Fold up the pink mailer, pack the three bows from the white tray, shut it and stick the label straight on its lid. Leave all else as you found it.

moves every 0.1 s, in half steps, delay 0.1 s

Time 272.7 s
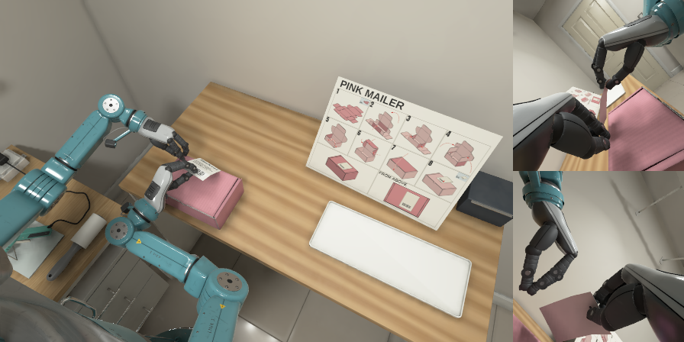C556 R444669370563548561523413544000t516541624i521555625m504552624e470673291 L432680391540591487414542528000t514459624i521449626m504450625e354658350

R501512506491494480500
R501516506487492478500
R499516504489492480500i500498499m500500501
R495518495492496487500 Li500502499
R492522487497498493500
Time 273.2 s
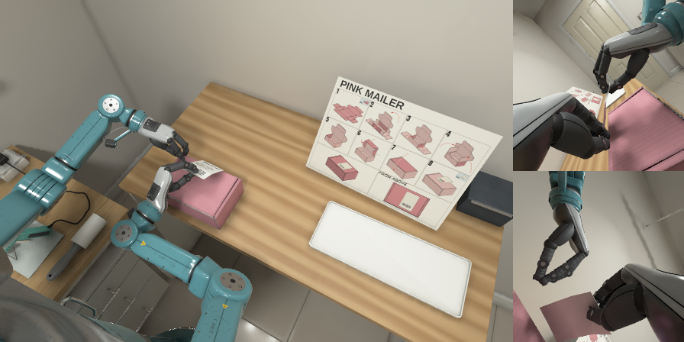C556 R444672371567543560507415552000t515541624i521555625m504553625e472673290 L432680391540591487414542528000t514459624i521449626m504450625e354658350

R491526482m500498499
R491528482
R491528482
R491528482
R492526487
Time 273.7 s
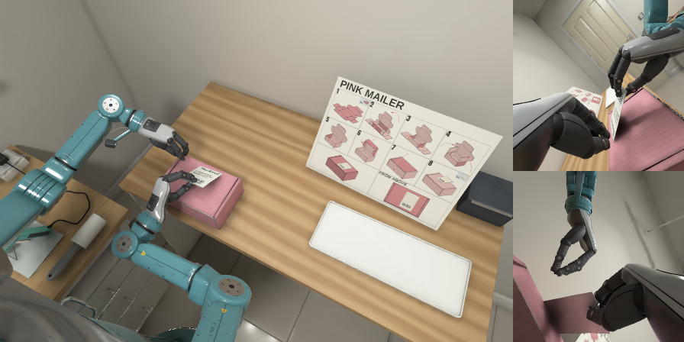C556 R441679366568542561506415553000t515541624i521554625m504552625e471677287 L432680391540591487414542528000t514459624i522449625m504450625e354658350

R494526489498500500500
R495524491
R497522493
Li499503499
hold
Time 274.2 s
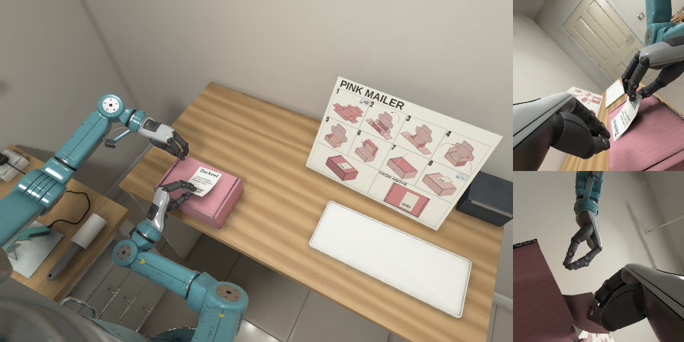C556 R440685364568542560505416553000t515541624i521554625m504552625e470679285 L432680391540591487414542528000t514459624i522449625m504450625e354658350

R500500500
hold
R500498500
R503486505
R506470511
R508464515 Li500503499
